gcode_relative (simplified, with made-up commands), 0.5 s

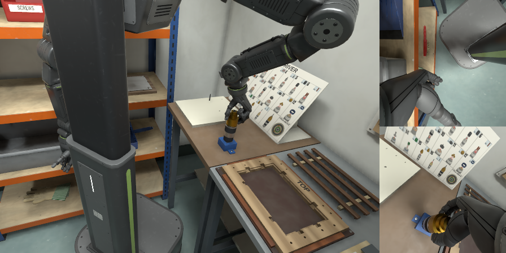R 232 -316 929, -20 22 -95, 65 -70 -30, 38, tips 12 14 104, 20 64 105, 5 65 105, -8 35 47, -18 35 43. L -111 273 625, -81 -5 -58, -56 -18 81, 81, tips 13 10 103, 18 -89 104, 3 -90 105, -11 -90 102, -24 -88 86. Base. Camera -521 -512 1375, 75 37 -55, 49 -87 9

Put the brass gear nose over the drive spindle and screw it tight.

T1 G91 G1 X-0.7 Y0.4 Z-0.1 A-0.2 B0.2 C-24.9 S23.6
T1 M100 (thumb) 1.4 0.8 0.3
